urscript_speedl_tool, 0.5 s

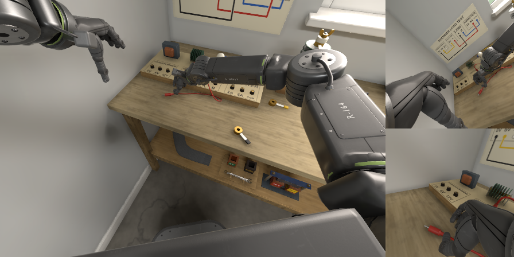R -80 452 531, -50 86 -7, -15 0 99, 13, tips 14 22 90, 14 58 92, 6 36 62, -8 34 55, -18 33 50. L -181 202 337, 3 97 24, -15 24 -96, 81, tips 13 10 103, 18 -89 104, 3 -90 105, -11 -90 102, -24 -88 86. Base. Camera 483, 0 81 59, 100 0 0

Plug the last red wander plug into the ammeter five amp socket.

speedl(in_tool([0.010, -0.001, 0.066, 0.00, 0.00, 0.00]), a=5) # right
rq_move(214) # right
set_thumb([0.000, 0.000, 0.000]) # right
set_index([0.000, 0.000, 0.000]) # right
set_middle([0.000, 0.000, 0.000]) # right
set_ring([0.000, 0.000, 0.000]) # right
set_little([0.000, 0.000, 0.000]) # right
speedl(in_tool([-0.001, 0.000, 0.000, 0.00, 0.00, 0.00]), a=5) # left
rq_move(0) # left
set_thumb([0.000, 0.000, 0.000]) # left
set_index([0.000, 0.000, 0.000]) # left
set_middle([0.000, 0.000, 0.000]) # left
set_ring([0.000, 0.000, 0.000]) # left
set_little([0.000, 0.000, 0.000]) # left
set_base([0.000, 0.000, 0.000])
